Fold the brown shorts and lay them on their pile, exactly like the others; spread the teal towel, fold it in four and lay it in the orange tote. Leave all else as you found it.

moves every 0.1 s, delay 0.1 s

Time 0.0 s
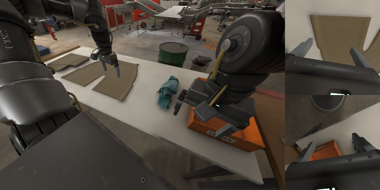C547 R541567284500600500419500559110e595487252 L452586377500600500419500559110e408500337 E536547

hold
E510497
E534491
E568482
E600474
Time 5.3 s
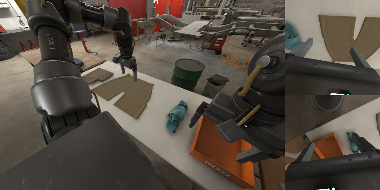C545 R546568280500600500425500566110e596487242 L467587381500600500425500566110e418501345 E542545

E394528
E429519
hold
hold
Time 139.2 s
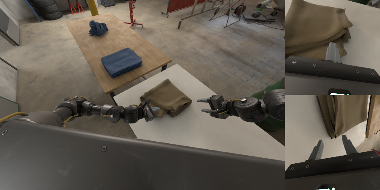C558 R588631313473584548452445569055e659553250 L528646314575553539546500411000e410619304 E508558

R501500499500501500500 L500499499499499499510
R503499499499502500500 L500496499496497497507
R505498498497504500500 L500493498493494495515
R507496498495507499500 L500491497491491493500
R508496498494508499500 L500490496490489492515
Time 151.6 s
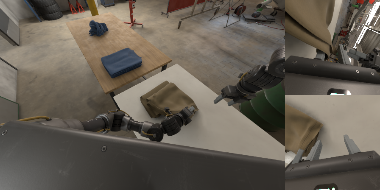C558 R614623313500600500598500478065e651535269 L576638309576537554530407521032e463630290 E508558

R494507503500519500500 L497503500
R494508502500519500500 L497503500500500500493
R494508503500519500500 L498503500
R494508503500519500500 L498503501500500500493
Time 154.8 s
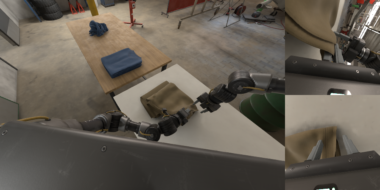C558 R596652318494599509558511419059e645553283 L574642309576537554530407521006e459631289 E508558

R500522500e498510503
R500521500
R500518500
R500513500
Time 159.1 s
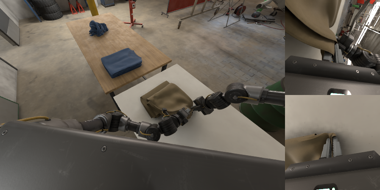C558 R593663322485597521556526421007e647562278 L574642310576537554531407522006e460631290 E508558

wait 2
L501494500500500500516
L503489500500500500538
L504487501
L505492502
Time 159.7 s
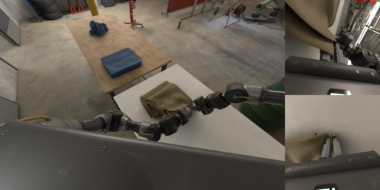C558 R594663322485597521556525421007e647562279 L575640310576537554531407522018e461631290 E508558

R502502500 L506498503
R503499501 L507502504
R504495501 L507505504
R504491502 L508506504
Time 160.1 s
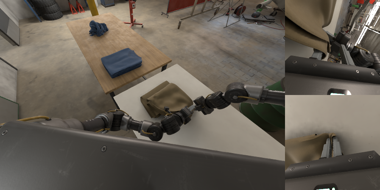C558 R594663322485597521556525421006e647561279 L576638310575537554531407522044e463630290 E508558

R504489502500500500490 L508506504
R503488502500500500500 L508505503
R503489502 L507505504
R503489503 L507505504
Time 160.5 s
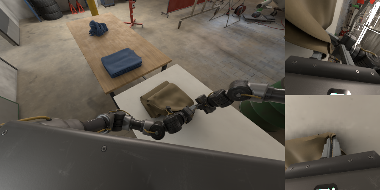C558 R595659323486597520556525421005e648559277 L580640312575537554530407522044e464629290 E508558

R503490502 L508505505
R502490502 L508504504
L505503502
hold
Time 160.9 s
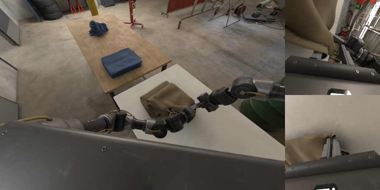C558 R597656324486597520556525421005e648557276 L583642314575537554531407522044e467629289 E508558

R500500500
hold
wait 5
L501501501500500500494
L502502502500500500490
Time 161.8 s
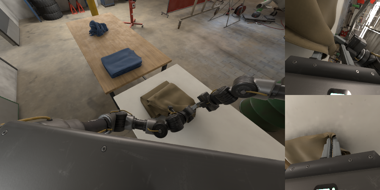C558 R597655324486597520556525421005e648556276 L583643314575537554531407522044e467629289 E508558

L502503502
L501503501500500500493
L500503501
L500503501500500500490
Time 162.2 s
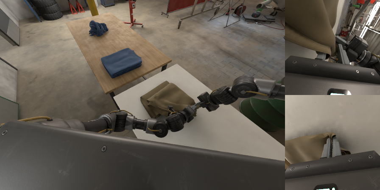C558 R597655324486597520556525421005e648556276 L584644315575538554531407522027e467629289 E508558

L500504501500500500490
L500504500500500500492
L499503499
L499503499500500499495
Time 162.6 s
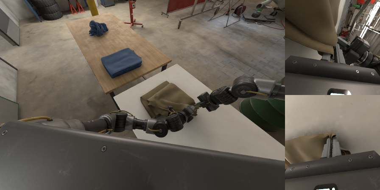C558 R597655324486597520556525421005e648556276 L584645315575538554531407522011e467629288 E508558

L498503499500500499495
L498503499
hold
hold
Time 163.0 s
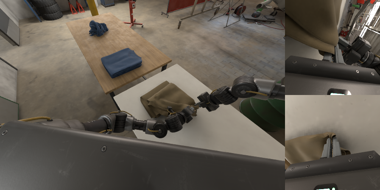C558 R597655324486597520556525421005e648556276 L584647314576537554530407522006e467630288 E508558

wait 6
R498495502 L495497501
R495489504501500501500e497492504 L490493502500499499500
R491482507 L484488503499499498500
R489477510502500501500 L480485504499499498500
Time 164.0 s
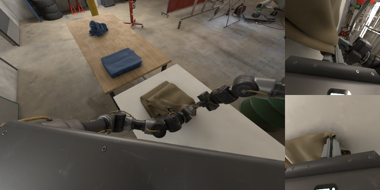C558 R596653325485597521556525421005e648555277 L581646315576537554530407522006e465630289 E508558

R488474511 L478483506499499498500e481499512
R488474511501500501500 L479482506499499497500
R489474512501500501500 L480481506498499497500
R489474512502500502500 L480481507498499498500
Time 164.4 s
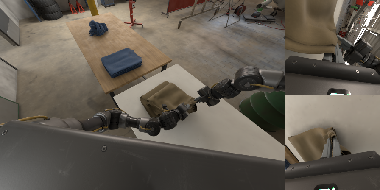C558 R592643329484596522556527422005e647549280 L574639317576535554526407524006e458630293 E508558

R488474512 L481480508499499498500
R489474512502500501500 L483480509499499497500
R489475513 L483480509496498495500
R489475514 L482479509493497493500
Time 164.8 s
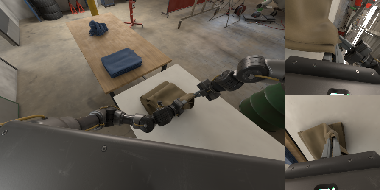C558 R587633333482595524555530422005e645544282 L566631320577534555523406526006e451629296 E508558

R489476515e489482512 L481478509492496492500
R490476515 L482477510491496492500
R490475516 L482477510491496492500
R490475516 L482476510491496492500
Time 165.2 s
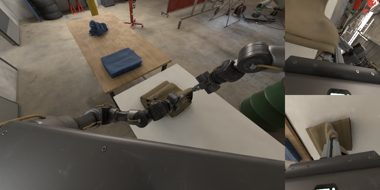C558 R582624338482595525556531423005e641538287 L561623323577532555513407535006e446629298 E508558

R491476516 L483476510492496492500
R492475516 L484475510491496491500e487493509
R493474515 L485475509491496492500
R495473514 L486474508491496492500
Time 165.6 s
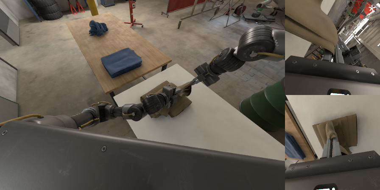C558 R577614344482595524556530423005e636532291 L554612329578529556499412547006e441627301 E508558

R496474512 L488474507489496491500
R498473511500501499500 L490474507487496491500
R499472511499501498500 L491473506486495491500
R498472511 L491472506486495491500
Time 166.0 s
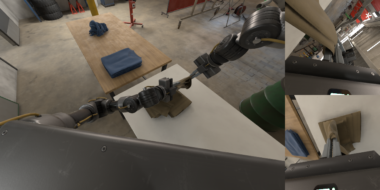C558 R573603348482595524556530423005e632526293 L551602333578527556486420559006e439623306 E508558

R498472510499501498500e487479503 L491472505486495491500
R499471509e488478501 L492472504486495491500
R500470509499501498500 L493472503486495491500
R501471508 L494474503486496491500
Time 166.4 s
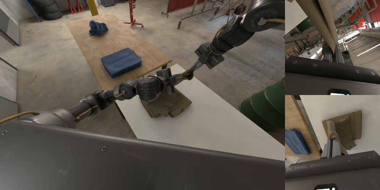C558 R571592351483596522556528422005e627518294 L548590336578527556472435570006e441616313 E508558

R502476506 L495479502489496493500e518464527
R502482505500500498500e492484498 L496485502491497495500e515468522
R503489503 L496492500494498497500
L497498500
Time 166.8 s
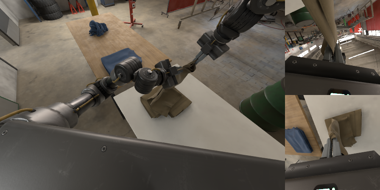C558 R570583353484597521556526422005e623512295 L547581337578527556462449577006e448603323 E508558

hold
R505500503
hold
hold
